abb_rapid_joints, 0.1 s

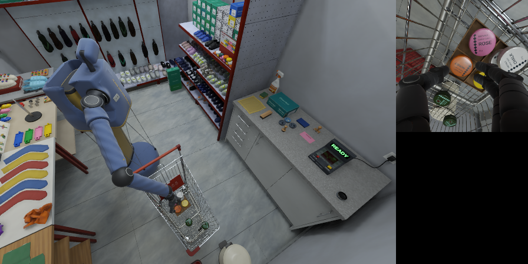R joints 71 59 -135 75 -24 -8 45, 610 -731 525, 14 -15 -98, 39 92 -9, 56, tips 0 -40 176, 15 39 178, -15 39 178. Torso joints 773. Base. Camera 786 -1083 2178, 3 60 -80, 100 -2 2
MoveAbsJ [70.9,59.5,-134.6,75.2,-24.3,-8.2,44.6], vmax, fine, tool0;
g_MoveTo 55.9;
Set_thumb [0.0,-39.7,176.3];
Set_index [15.2,38.8,178.0];
Set_middle [-15.2,38.5,178.0];
Set_torso [773.4];
Set_base [0.0,0.0,0.0];

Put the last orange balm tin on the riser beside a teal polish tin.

MoveAbsJ [70.8,59.4,-134.5,75.0,-24.2,-8.1,44.6], vmax, fine, tool0;
g_MoveTo 56.2;
Set_thumb [0.0,-40.0,176.4];
Set_index [15.2,38.8,177.6];
Set_middle [-15.2,38.0,178.5];
